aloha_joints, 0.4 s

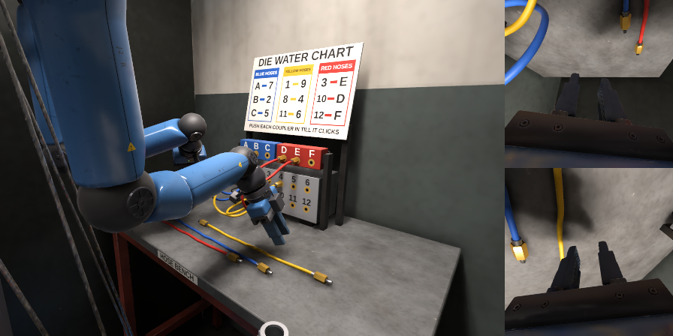R joints -22 -2 98 -22 -78 88, 488 -138 55, 40 -23 -89, 85 46 27, 30. L joints -25 -7 115 -44 -110 85, 400 226 159, 19 64 -75, -96 27 -1, 30. Torso joints 819. Base. Camera 23 -603 384, 61 76 -22, 79 -62 1
[-0.443, -0.114, 2.012, -0.770, -1.914, 1.475, 0.32, -0.383, -0.038, 1.705, -0.377, -1.366, 1.534, 0.32, 0.819, 0.000, 0.000, 0.000]

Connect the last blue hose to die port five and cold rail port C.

[-0.394, -0.127, 1.836, -0.681, -1.912, 1.786, 0.32, -0.468, -0.013, 1.663, -0.501, -1.650, 1.739, 0.32, 0.819, 0.000, 0.000, 0.000]
